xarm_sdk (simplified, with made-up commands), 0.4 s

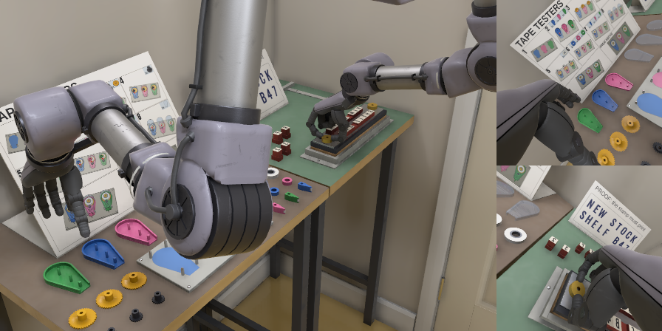R 338 -340 45, -2 0 -100, 100 5 -2, 10, tips 16 28 108, 22 63 110, 5 44 63, -12 43 56, -28 40 51. L 338 335 167, -19 1 -98, -96 21 19, 96, tips 15 12 123, 26 -105 124, 5 -106 125, -16 -106 122, -40 -102 103. Base. Camera -403 660 708, 61 -60 -51, -71 -71 -2
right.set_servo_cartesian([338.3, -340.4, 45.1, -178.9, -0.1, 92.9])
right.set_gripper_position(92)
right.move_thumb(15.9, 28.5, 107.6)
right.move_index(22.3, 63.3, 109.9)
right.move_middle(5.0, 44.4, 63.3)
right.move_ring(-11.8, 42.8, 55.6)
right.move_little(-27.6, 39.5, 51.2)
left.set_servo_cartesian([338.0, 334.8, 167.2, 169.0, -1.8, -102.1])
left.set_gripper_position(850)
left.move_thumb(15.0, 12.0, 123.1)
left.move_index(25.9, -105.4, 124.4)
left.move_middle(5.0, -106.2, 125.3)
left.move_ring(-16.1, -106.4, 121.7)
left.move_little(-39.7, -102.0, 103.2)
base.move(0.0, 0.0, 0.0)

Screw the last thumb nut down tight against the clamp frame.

right.set_servo_cartesian([336.5, -342.5, 44.5, -183.3, -0.4, 53.8])
right.set_gripper_position(0)
right.move_thumb(15.8, 32.3, 106.7)
right.move_index(21.4, 57.2, 107.2)
right.move_middle(5.0, 44.6, 63.3)
right.move_ring(-11.7, 42.9, 55.5)
right.move_little(-27.3, 39.2, 51.4)
left.set_servo_cartesian([338.3, 334.0, 167.1, 169.1, -1.8, -102.1])
base.move(0.0, -0.1, 0.0)
